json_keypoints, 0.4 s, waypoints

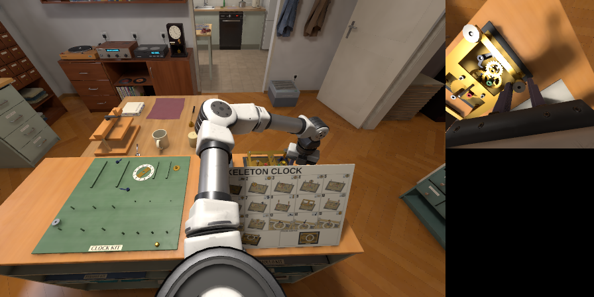R 696 -326 78, 1 0 -100, -43 -90 0, 31. Base. Camera 251 -2 663, 70 -2 -71, -3 -100 0
{"arm": {"points": [694.1, -326.0, 198.3, 706.5, -302.8, 78.4, 684.5, -349.3, 78.2]}, "base": [0.0, 0.0, 0.000]}

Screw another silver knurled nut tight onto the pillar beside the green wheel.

{"arm": {"points": [693.7, -325.5, 198.4, 683.6, -302.8, 78.3, 707.0, -348.5, 78.6]}, "base": [0.0, -0.1, 0.000]}
